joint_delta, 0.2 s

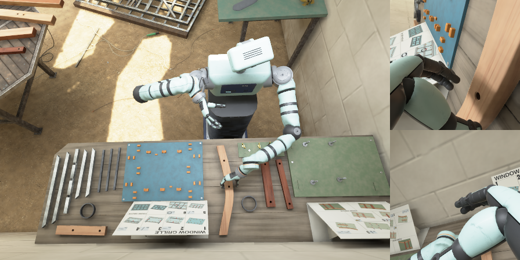R joints 75 90 -7 141 -114 72 -71, 376 -118 1271, 23 91 -35, 97 -25 -1, 81, tips 13 -10 103, 18 89 104, 3 90 105. L joints 82 26 -61 74 78 -55 -20, 634 -63 906, 54 3 -84, -5 100 0, 58, tips 12 -4 104, 20 -74 106, 5 -74 106. Torso joints 200. Base. Camera 768 -197 2136, -36 -4 -93, 1 100 -5

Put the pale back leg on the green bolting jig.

L500502501502501499500501t500500501i500500500m500500500
